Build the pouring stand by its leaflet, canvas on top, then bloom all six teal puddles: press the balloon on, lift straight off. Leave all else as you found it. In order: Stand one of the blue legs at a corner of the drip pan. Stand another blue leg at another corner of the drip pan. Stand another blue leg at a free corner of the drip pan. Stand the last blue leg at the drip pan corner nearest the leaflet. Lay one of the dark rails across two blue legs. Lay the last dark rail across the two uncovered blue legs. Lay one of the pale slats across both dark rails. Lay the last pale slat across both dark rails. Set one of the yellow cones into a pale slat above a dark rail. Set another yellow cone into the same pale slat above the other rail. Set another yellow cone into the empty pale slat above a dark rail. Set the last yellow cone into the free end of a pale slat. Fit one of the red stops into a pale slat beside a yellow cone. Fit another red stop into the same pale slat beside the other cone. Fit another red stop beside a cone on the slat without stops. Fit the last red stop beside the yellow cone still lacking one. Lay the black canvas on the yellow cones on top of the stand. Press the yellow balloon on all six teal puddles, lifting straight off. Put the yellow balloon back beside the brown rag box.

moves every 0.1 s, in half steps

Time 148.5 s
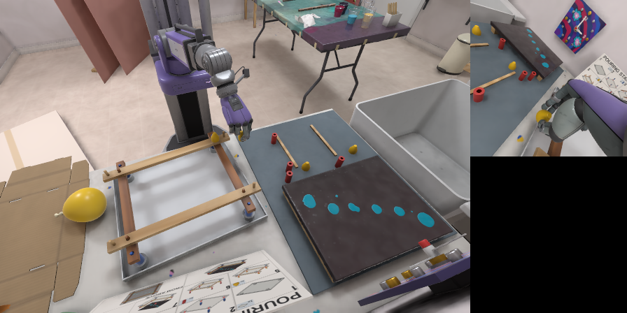C550 R498629379501600500548500413018t515529622i524561623m506562623r492528564l483531557e471585423

R385482471499496502500
R386482470
R386484470
R388484470500498500500
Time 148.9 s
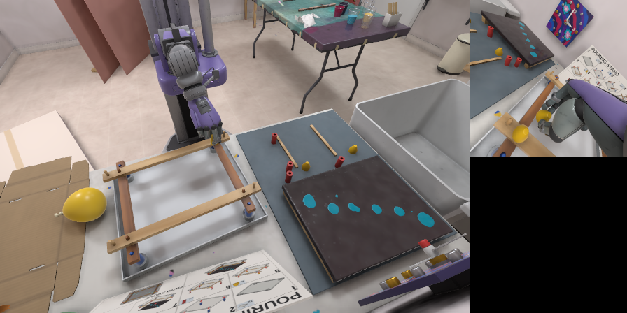C550 R476626372500600500550500414018t515529622i524561623m506562623r492528564l483531557e452582418

R388484470
R386484470499498502500
R386486470499498502500
R385488471
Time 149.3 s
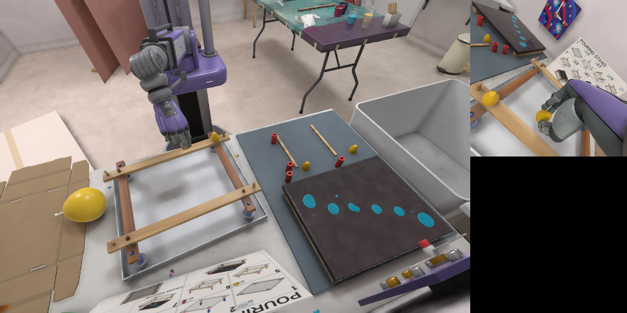C550 R453623366500600499552499415018t515529622i524561623m506562623r492528564l483531557e434580412

R385492471502498501500
R385494471502496501500
R386498470
R388500470499498502500
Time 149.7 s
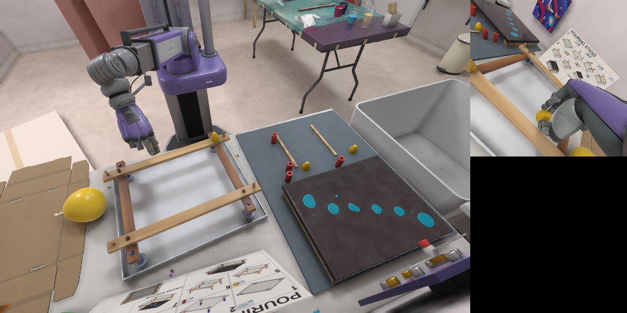C550 R431622359501600500554500416018t515529622i524561623m506562623r492528564l483531557e415578405

R388506470499498502500
R392510472
R408520475499498502500
R429526483
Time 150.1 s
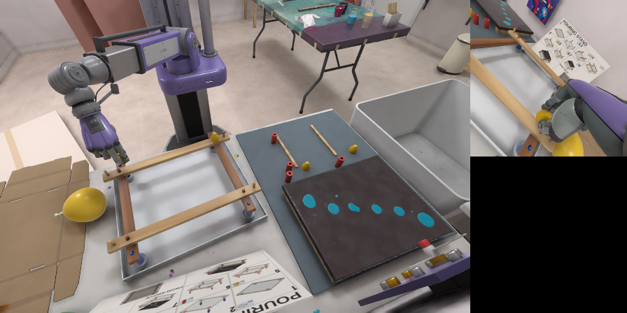C550 R412623354500600500555500416018t515529622i524561623m506562623r492528564l483531557e397580398

R457528489
R478522496500500500500
R492514498
hold
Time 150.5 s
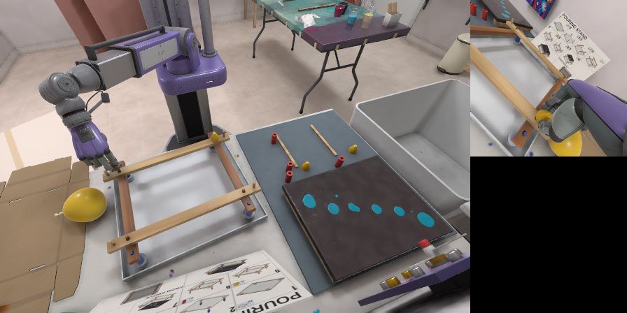C550 R403629351500600500555500417018t515529622i524561623m506562623r492528564l483531557e392584396

hold
hold
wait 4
R502498501502500501500
R502498501505500504500
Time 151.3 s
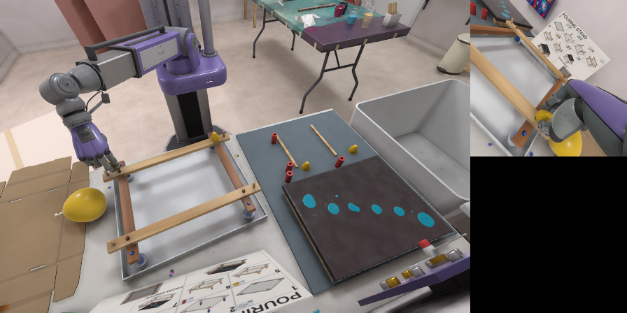C550 R404629351500600500555500417018t515529622i524561623m506562623r492528564l483531557e392584396

R503496499508500506500
R503496497511500509500
R506496496515500511500
R508496497516500509500
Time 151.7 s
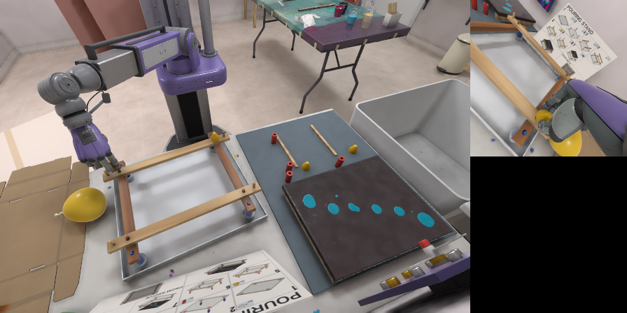C550 R404629351494600507555510417018t515529622i524561623m506562623r492528564l483531557e395581392

R505496498512500508500
R503496499506500505500
hold
hold
